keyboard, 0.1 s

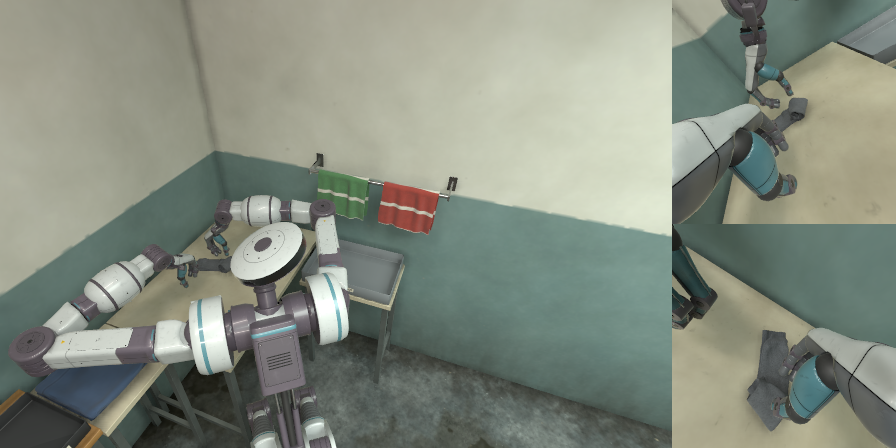R -551 1195 1379, 24 97 -11, -88 26 40, 40, tips 21 28 153, 30 89 155, 6 89 155. L -637 1172 1174, 0 100 0, -18 0 -98, 44, tips 22 -26 153, 30 -90 155, 6 -91 154. Base. Camera 2093, 0 59 80, 100 -1 0

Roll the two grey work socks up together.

R> d8 s3 i2 j4
